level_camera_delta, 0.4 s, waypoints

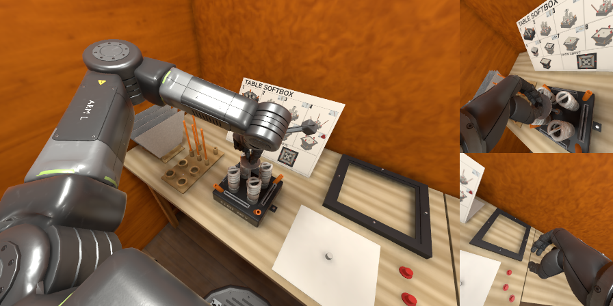R 439 254 144, 0 100 0, 72 0 70, 20, tips 15 29 124, 24 64 125, 6 64 125, -10 40 66, -21 40 59. L 59 394 370, -2 100 1, 16 1 -99, 6, tips 15 -34 124, 23 -54 125, 6 -56 125, -10 -42 58, -21 -41 52. Base. Head 30 43. Camera 1394, -1 71 71, 100 2 0

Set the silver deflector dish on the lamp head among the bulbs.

R500500500t500500500r500500500l500500499 L500505500500500500494t500494498i500502500m500505498r500501500l500500500 B500500500
